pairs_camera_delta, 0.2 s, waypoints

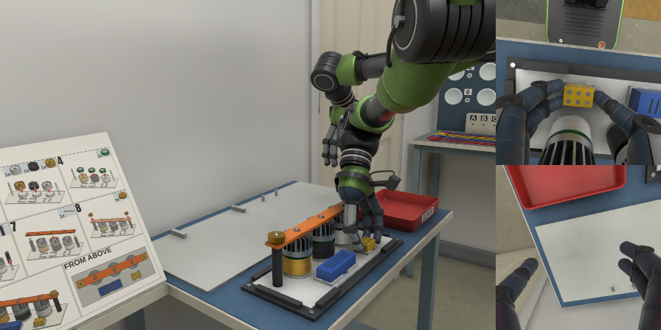R 257 -23 1084, 4 97 24, -74 19 -64, 100, tips 0 -60 145, 12 58 146, -12 58 147. L 234 150 808, 20 97 11, -65 21 -73, 33, tips 0 26 145, 12 -26 146, -12 -23 145. Base. Camera 375, -4 -97 -24

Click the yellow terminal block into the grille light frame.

R: position x=+0 y=+0 z=+1 grip=+1 thumb thumb_x=+0 thumb_y=-1 thumb_z=+0 index index_x=+0 index_y=+0 index_z=+0 middle middle_x=+0 middle_y=+0 middle_z=+0 | L: position x=+0 y=+1 z=+1 rotation rx=-0.2 ry=-0.1 rz=+0.3 grip=+7 thumb thumb_x=+0 thumb_y=+4 thumb_z=+0 index index_x=+0 index_y=-4 index_z=+0 middle middle_x=+0 middle_y=-6 middle_z=+1 | base forward=+0 left=+0 turn_left=+0.0
